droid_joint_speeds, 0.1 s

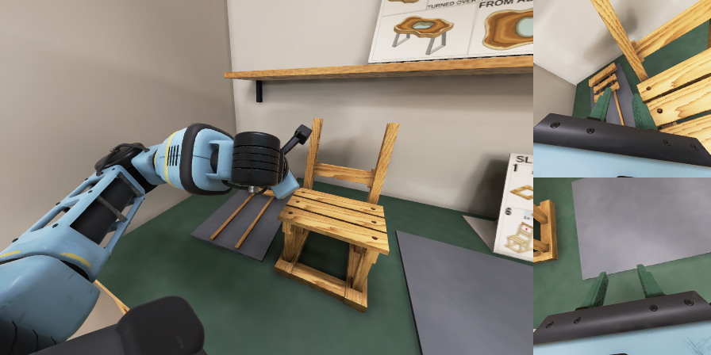R joints 104 57 -50 139 -108 96 57, 456 -214 150, 55 16 -82, 28 -96 -1, 52. L joints 132 60 -80 132 -134 101 36, 539 308 239, 81 32 -49, -9 -76 -65, 37. Torso joints 343. Base. Head 43 26. Camera 202 63 434, 66 61 -44, 68 -73 0

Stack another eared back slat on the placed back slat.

[-0.01, 0.01, 0.00, 0.00, 0.00, -0.01, -0.01, 0.53, -0.27, 0.24, 0.07, -0.37, 0.05, -0.35, 0.21, 0.66, 0.000, 0.000, 0.000, 0.00, 0.00, 0.00]
